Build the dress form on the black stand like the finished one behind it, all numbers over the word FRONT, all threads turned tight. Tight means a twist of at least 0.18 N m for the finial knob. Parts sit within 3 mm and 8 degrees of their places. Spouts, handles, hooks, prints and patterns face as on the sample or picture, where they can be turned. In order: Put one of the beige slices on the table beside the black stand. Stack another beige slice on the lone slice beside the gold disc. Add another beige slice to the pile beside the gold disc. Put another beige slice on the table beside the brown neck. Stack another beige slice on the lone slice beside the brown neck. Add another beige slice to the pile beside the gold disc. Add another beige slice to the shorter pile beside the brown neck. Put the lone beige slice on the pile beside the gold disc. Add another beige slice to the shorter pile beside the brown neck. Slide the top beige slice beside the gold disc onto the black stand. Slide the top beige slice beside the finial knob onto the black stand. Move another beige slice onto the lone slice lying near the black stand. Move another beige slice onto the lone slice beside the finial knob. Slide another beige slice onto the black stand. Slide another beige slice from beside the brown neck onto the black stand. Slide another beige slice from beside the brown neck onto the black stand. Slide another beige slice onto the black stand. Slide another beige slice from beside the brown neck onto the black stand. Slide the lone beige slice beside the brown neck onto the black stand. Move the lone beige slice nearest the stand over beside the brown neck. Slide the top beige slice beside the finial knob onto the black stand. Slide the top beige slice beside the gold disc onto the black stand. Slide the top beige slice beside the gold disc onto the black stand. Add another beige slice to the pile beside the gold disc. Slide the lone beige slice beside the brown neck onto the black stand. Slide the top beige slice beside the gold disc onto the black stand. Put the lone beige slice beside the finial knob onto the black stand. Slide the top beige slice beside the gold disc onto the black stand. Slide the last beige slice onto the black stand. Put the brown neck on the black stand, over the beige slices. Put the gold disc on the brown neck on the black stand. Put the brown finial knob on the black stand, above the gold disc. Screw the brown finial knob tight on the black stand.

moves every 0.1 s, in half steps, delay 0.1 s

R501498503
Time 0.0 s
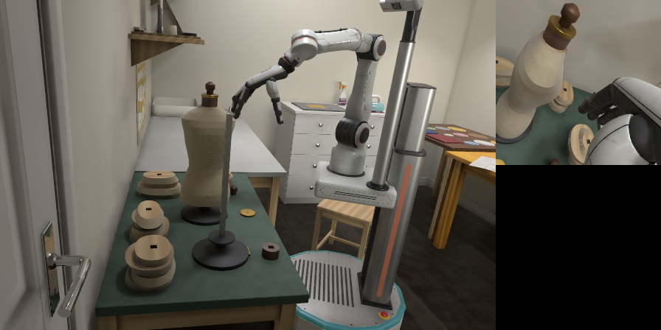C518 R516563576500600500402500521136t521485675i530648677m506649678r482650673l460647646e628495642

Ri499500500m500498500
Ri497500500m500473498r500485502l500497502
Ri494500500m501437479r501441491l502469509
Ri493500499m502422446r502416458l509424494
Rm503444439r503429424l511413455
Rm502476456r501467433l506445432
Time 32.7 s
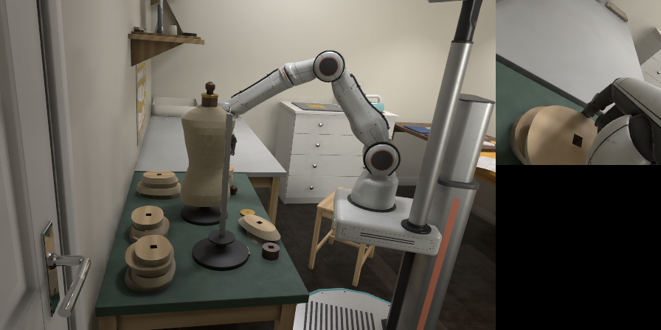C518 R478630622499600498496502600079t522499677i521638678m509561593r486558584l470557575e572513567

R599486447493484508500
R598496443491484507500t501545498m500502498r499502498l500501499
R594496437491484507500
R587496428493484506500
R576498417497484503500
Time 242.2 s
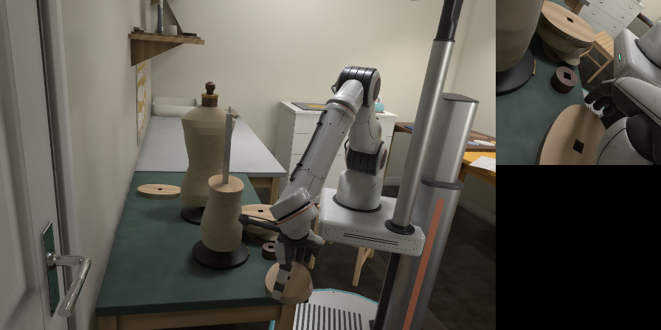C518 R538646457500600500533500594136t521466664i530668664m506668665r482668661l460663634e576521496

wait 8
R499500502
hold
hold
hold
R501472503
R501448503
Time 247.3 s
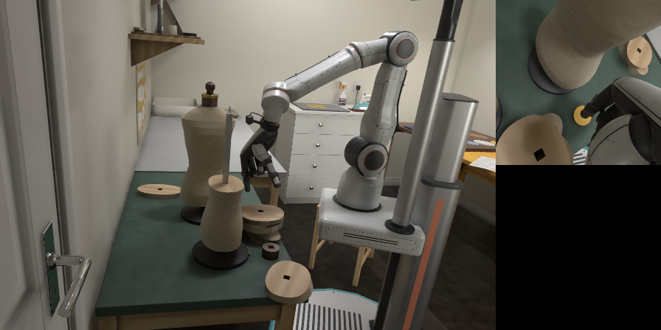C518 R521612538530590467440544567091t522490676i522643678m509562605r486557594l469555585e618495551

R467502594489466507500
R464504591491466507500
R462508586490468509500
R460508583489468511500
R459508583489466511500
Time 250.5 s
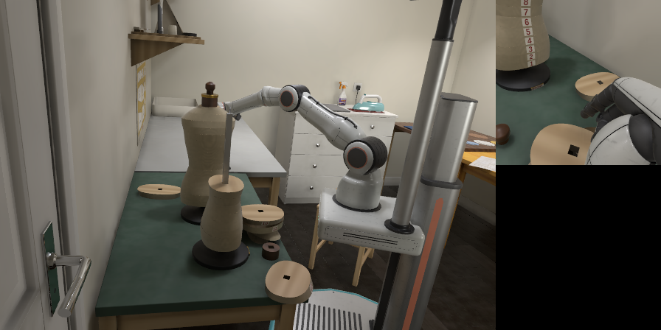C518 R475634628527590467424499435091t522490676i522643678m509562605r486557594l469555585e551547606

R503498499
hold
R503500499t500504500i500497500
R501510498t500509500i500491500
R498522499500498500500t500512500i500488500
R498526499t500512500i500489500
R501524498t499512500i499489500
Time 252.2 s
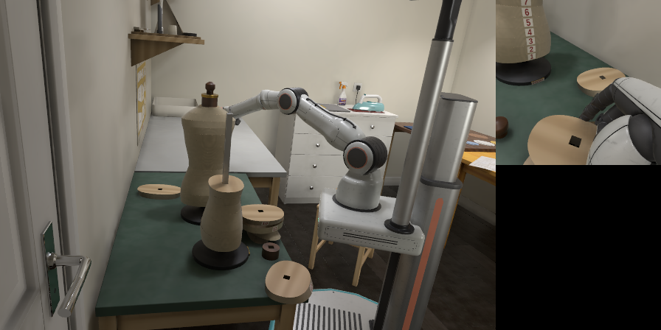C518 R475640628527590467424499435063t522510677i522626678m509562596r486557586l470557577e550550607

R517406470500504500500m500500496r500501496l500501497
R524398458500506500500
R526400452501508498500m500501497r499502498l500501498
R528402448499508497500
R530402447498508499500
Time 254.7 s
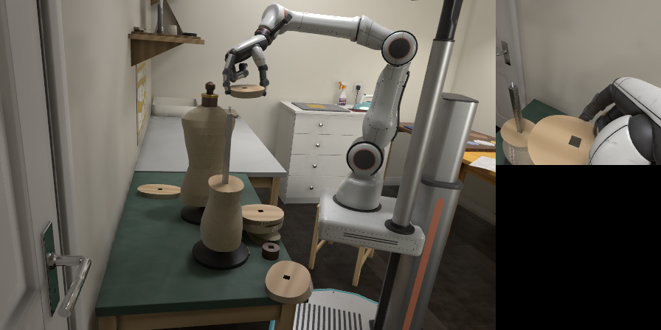C518 R503535541513591460405500469064t522509677i522626678m509564589r486561580l469559572e619495546

R486482394497510501500
R487480393497510501500
R488480395499510504500
R488484395499510504500
R487488393497510503500
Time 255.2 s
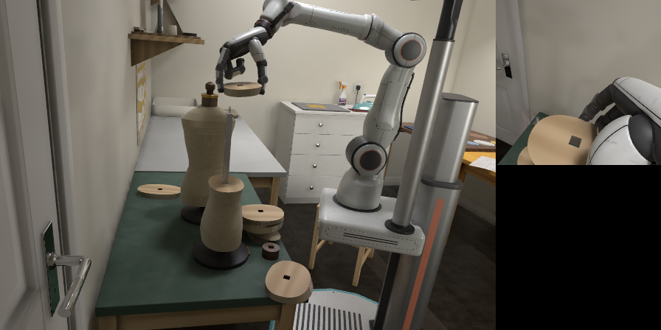C518 R499530512510591460403500476064t522509677i522626678m509564589r486561580l469559572e625496549

R488494395497510503500
R491504416499508504500
R493516440499506502500
R494522470497504501500
R497522490
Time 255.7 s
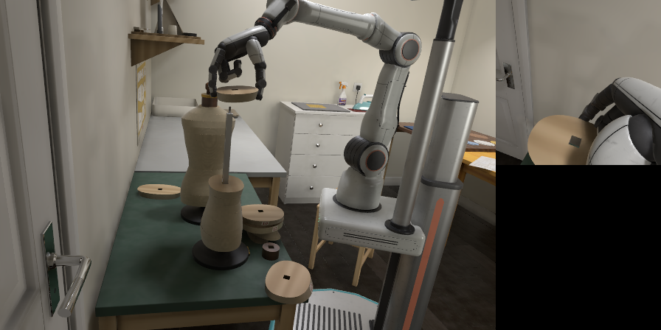C518 R496532489507591459401500483064t522509677i522626678m509564589r486561580l469559572e622495553

R501512503
hold
hold
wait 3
R500500504
R500500506
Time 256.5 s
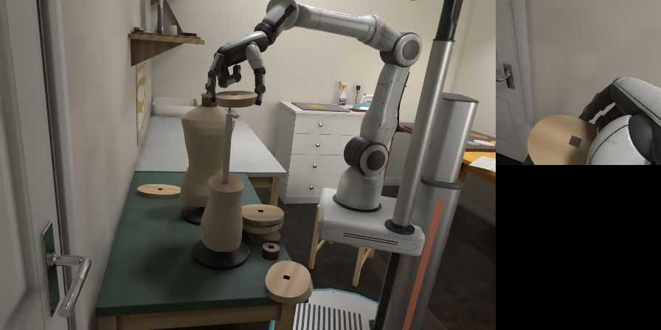C518 R496534489506591458401499484064t522509677i522626678m509564589r486561580l469559572e623495553

hold
hold
hold
R495504502498500510500
R490510503497498518500
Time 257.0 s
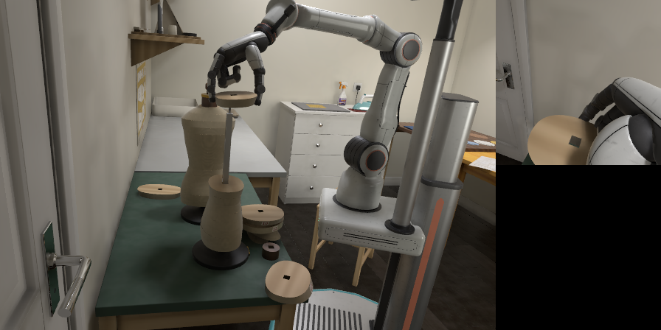C518 R496535489505591458401498484064t522509677i522626678m509564589r486561580l469559572e623495553

R495518502496498516500
R499520502
R501522503
R501520503
R499516502
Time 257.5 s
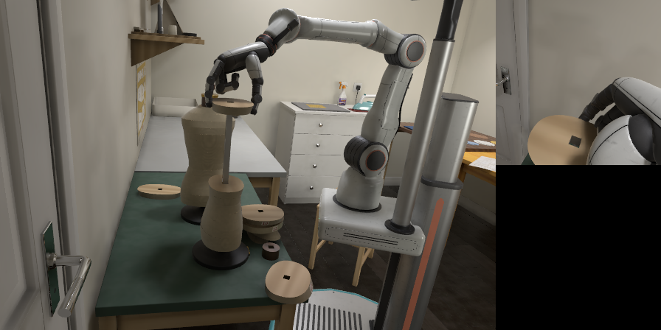C518 R494540490498590457402489483064t522509677i522626678m509564589r486561580l469559572e627496554

R501518503
R502528501
R502542501
R501566503
R501590503
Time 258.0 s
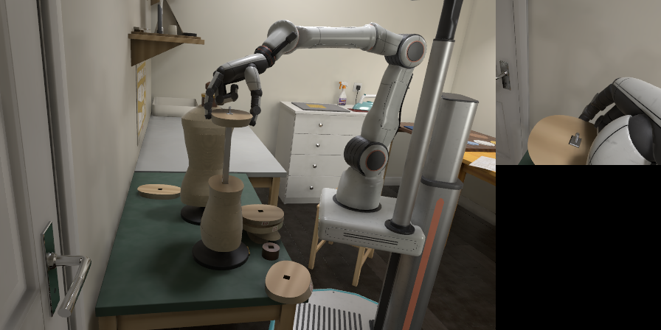C518 R494549489498590457402489483064t522509677i522626678m509564589r486561580l469559572e627496554

R501604503
R501602503
R501602503
R501598503
R501584503
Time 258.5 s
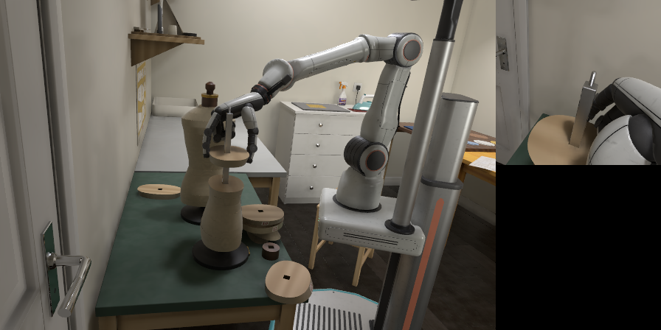C518 R494576490498590457402490482064t522509677i522626678m509564589r486561580l469559572e624496553

R501566503
R501544503
R501526503
R502512501
R502506501
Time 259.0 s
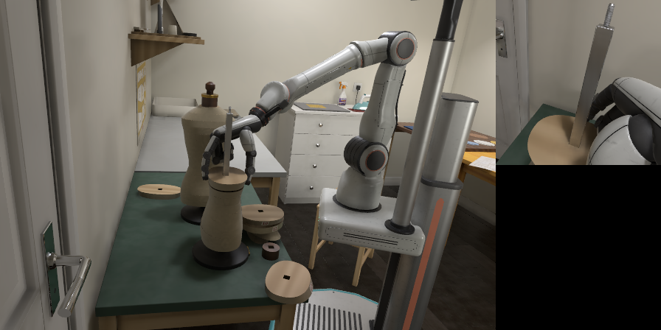C518 R494590490498590456402489483064t522509677i522626678m509564589r486561580l469559572e618495552

hold
R501500503
hold
hold
Rt502530498i501468498
R502500501497500501500t501510500i500489500
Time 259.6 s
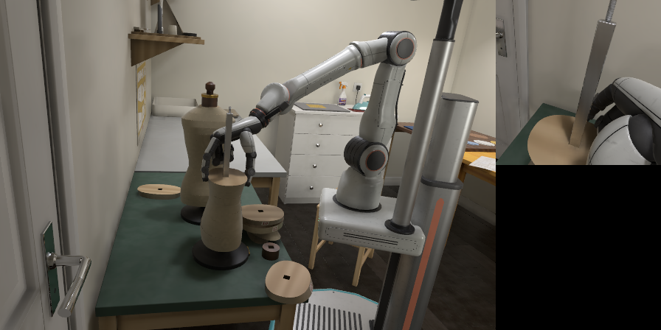C518 R494591490498590456402489483064t522509677i522626678m509564589r486561580l469559572e618495552

R501500503496500500500t500499500i500501500
R501498503496500499500t500499500i501501500
R499498502496500499500t500498500i501501500
R499492504t500498500i500502500
R501472509t500494500i500505500m500499503r500499502l500499502
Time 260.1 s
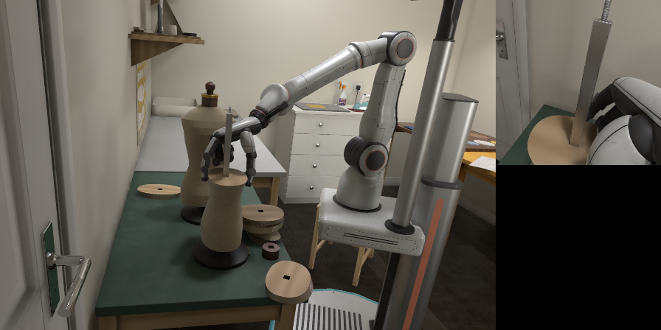C518 R494591490498589454402489483068t522507677i522628678m509564589r486561580l469559572e617495552

R505448515500502500500t500486500i500513500m500499508r500500505l500500504
R516442525501510498500t500481499i500513500m500498512r500497508l500498504
R527448531501520496500t500481498i500514498m500498510r500498505l501497508
R532460533500528496500t500491498m500500508r500499503
R535472532500530496500t500498500i500504499m500501505r500498505l500500504
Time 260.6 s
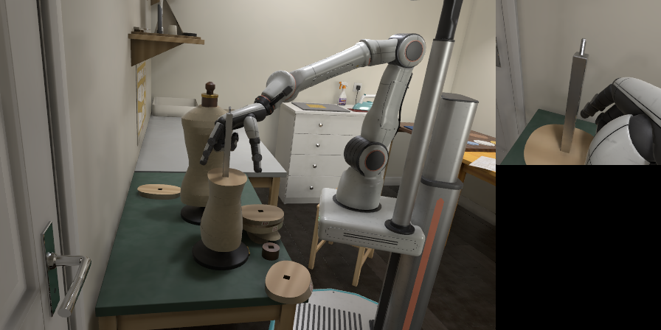C518 R497580494495589454401490491096t521486676i522645677m509561600r486559587l469557578e628496554

R535482532501530496500l501500503
R537484533501530496500r500498504
R535486532501530498500r500500503
R537486533501532498500l500500501
R532490529501528498500l500500501
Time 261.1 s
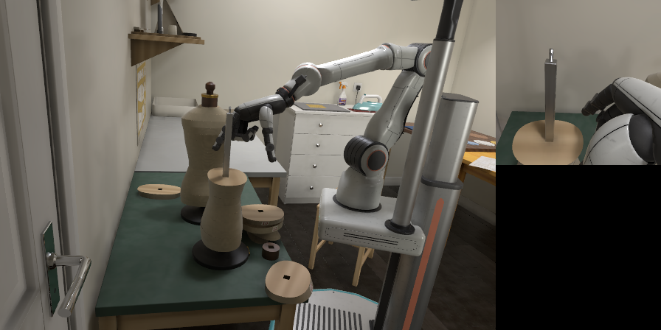C518 R505574502486588455402492517100t522484675i522648676m509562605r486556592l470556584e645503562

R524490522501522498500
R515496512503514499500
hold
hold
hold
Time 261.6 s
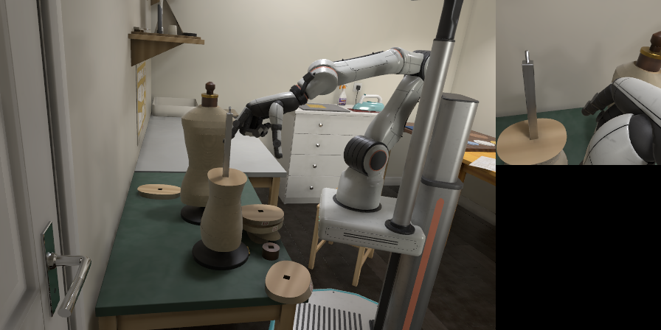C518 R511572508476588459407492537100t522484675i522649676m509562605r486557594l469556585e651507569

R499500502
hold
hold
hold
B499497500
B497487500
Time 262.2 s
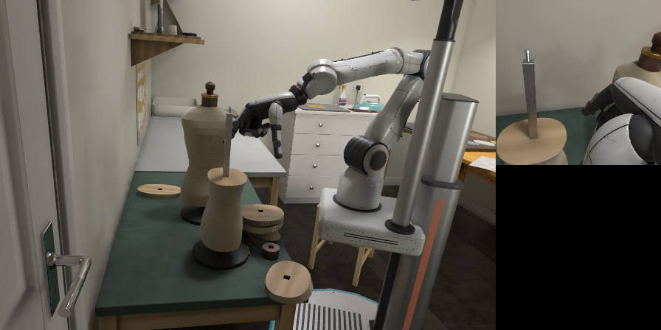C518 R511572508477589460407492536100t522484675i522649676m509562605r486557594l470556585e651507568

B494473500
B491460500
B488450500
B486443500
B486442500
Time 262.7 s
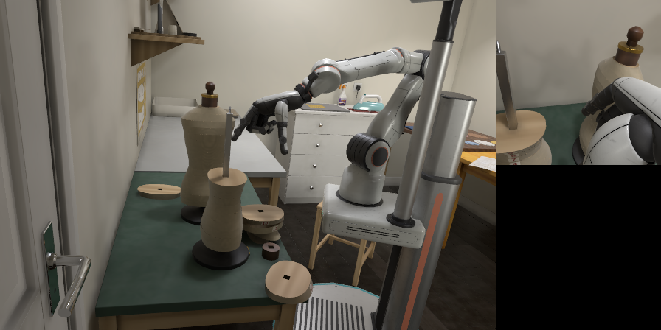C518 R518572523477589460407492536100t522484675i522649676m509562605r486557594l470556585e658507583

B487443500
B488448501
B490456501
B492468500
B496482500
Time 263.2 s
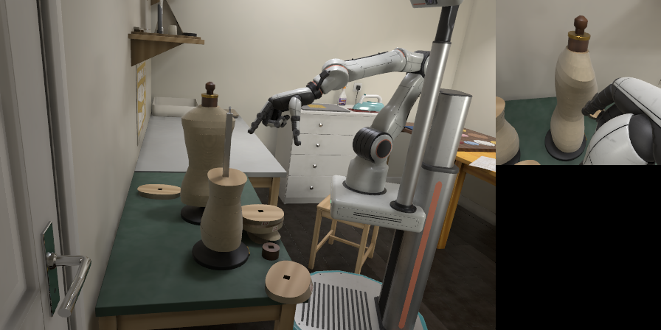C518 R531572550477589460407492536100t522484675i522649676m509562605r486557594l470556585e671507610

hold
hold
hold
hold
hold
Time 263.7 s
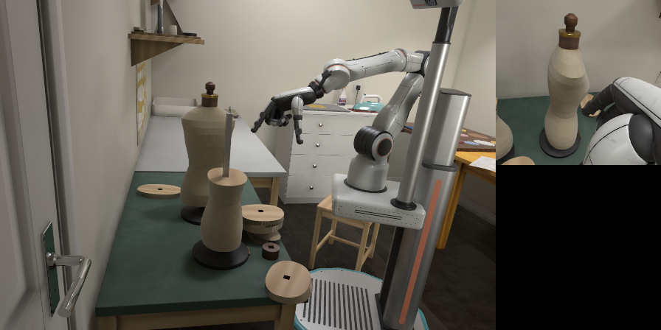C518 R532572553477589460407492536100t522484675i522649676m509562605r486557594l470556585e673507614

hold
R496510494499506497500
R492522486498514495500
R489534477499524491500
R488542470499530491500
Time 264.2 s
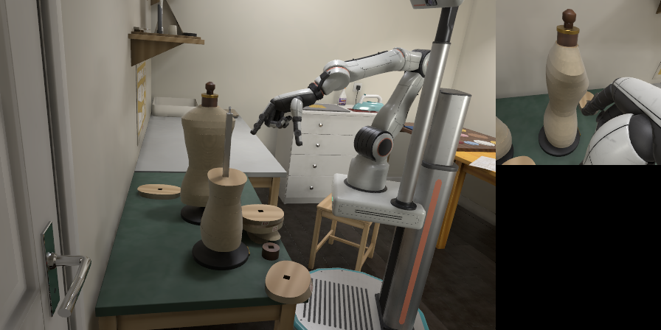C518 R532574552477589460409495541100t522484675i522649676m509562605r486557594l470556585e669505615

R486548463501532492500
R487548461500534494500
R489550462500534496500
R491550462499534497500
R491552460499534497500
